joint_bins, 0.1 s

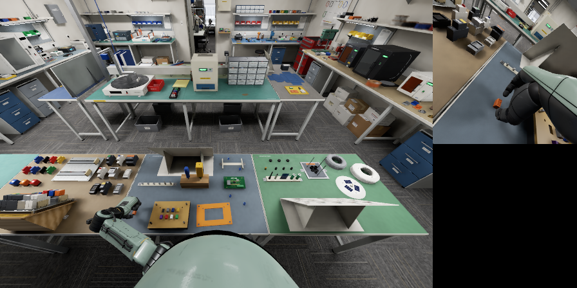R joints -64 23 67 -35 -76 71, 436 498 41, 0 0 -100, 100 -4 0, 21, tips 20 29 149, 20 85 150, 8 52 89, -14 48 80. Torso joints 750. Base. Head 0 45. Camera 111 0 933, 71 0 -71, 0 -100 0

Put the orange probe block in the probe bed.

128 129 124 128 131 130 18 128 128 128 128 128 128 128 128 128 128 128 128 128 128 128 128 128 128
